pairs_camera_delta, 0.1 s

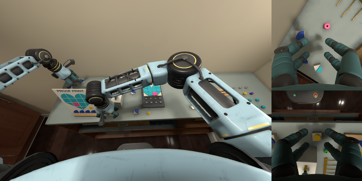R -146 131 524, 0 56 83, -100 5 -4, 36, tips 19 -26 131, 19 26 131, -19 26 131, -19 -26 131. L -397 -66 623, 18 40 90, 65 63 -42, 36, tips 19 26 131, 19 -26 131, -19 -26 131, -19 26 131. Base. Head -3 56. Camera 572, 0 -55 -83

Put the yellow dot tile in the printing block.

R: position x=-1 y=+4 z=+4 rotation rx=+0.3 ry=-0.3 rz=-0.5 grip=-1 index index_x=+0 index_y=+0 index_z=+0 middle middle_x=+0 middle_y=+0 middle_z=-1 ring ring_x=+0 ring_y=+0 ring_z=+0 | L: position x=+0 y=+0 z=+0 grip=-1 thumb thumb_x=+0 thumb_y=+0 thumb_z=+0 index index_x=+0 index_y=+0 index_z=+0 middle middle_x=+0 middle_y=+0 middle_z=+0 ring ring_x=+0 ring_y=-1 ring_z=-1 | base forward=+0 left=+0 turn_left=+0.0
